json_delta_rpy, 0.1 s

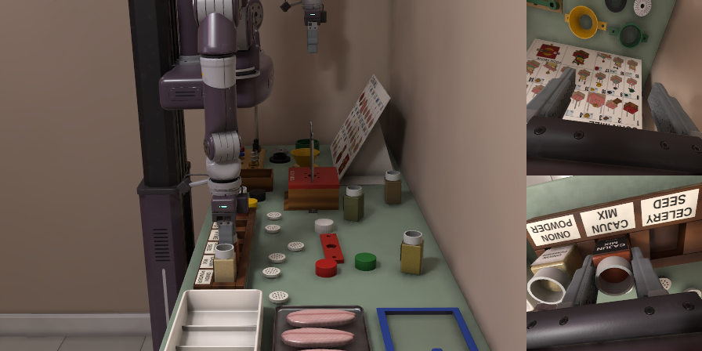R 54 -412 73, 0 0 -100, 1 100 0, 43. L 270 478 378, 0 0 -100, 0 100 0, 94. Base. Camera 188 -1715 649, -4 95 -31, 100 3 -3

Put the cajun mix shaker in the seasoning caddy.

{"right": {"position": {"x": 0.8, "y": 0.1, "z": 0.0}, "rotation": {"roll": 0.0, "pitch": 0.2, "yaw": 0.0}, "grip": 0.60}}
